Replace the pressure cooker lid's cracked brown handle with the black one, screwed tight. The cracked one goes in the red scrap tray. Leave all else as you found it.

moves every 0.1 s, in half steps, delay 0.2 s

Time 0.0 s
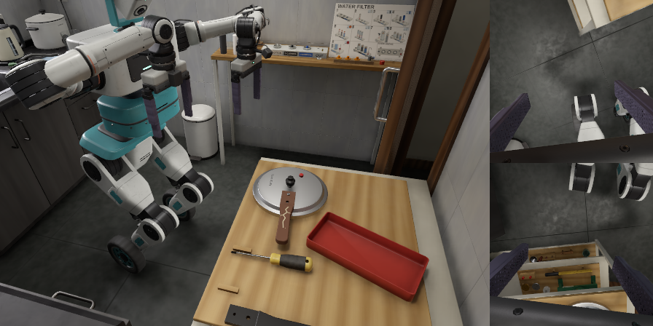C536 R446618460500600500550500587128e394562407 L500633520500600500450500413128e507576594

hold
R501500498500506500500
R503498495500514500500
R503496491500528500500
R504494486500542500500
R507494481500550500500
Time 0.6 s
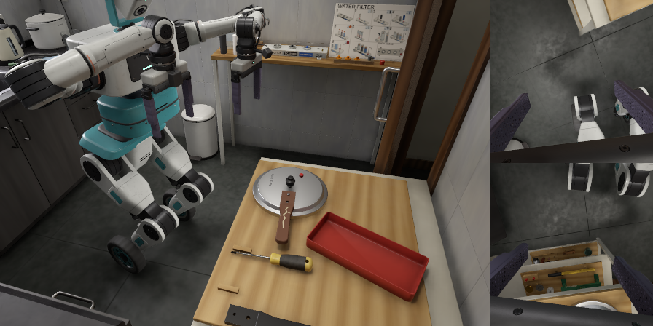C536 R446618459500600500557500582128e394562407 L500633520500600500450500413128e507576594

R506494479500554500500
R506494479500554500500e487490500
R509494481500554500500e488488502
R509494481500556500500e490490501
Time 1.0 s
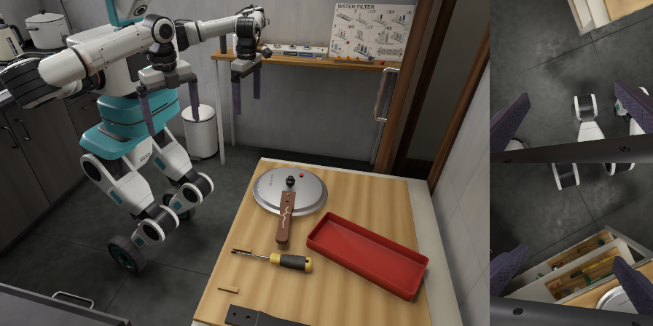C536 R448616455500600500586500551128e391561406 L500633520500600500450500413128e507576594

R506494479500556500500e490492501
R506494479500554500500
R508494479500554500500
R508494479498556501500
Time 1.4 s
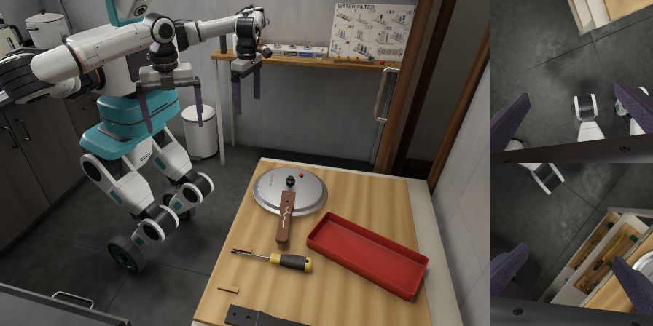C536 R450615450500600501599500511128e389559407 L500633520500600500450500413128e507576594

R507494481498556501500
R507494481500554500500
R506494479499554498500e490490501
R506494479499556498500e490488503
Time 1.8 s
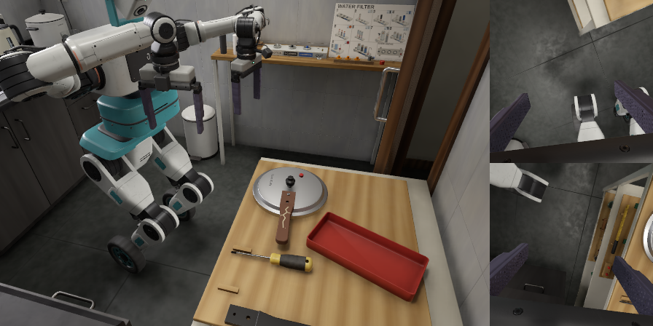C536 R451614446499600500597501474128e389558407 L500633520500600500450500413128e507576594

R509492481500556500500e495490504
R509494481500554500500e497492503
R506494479500554500500
R506494479500556500500
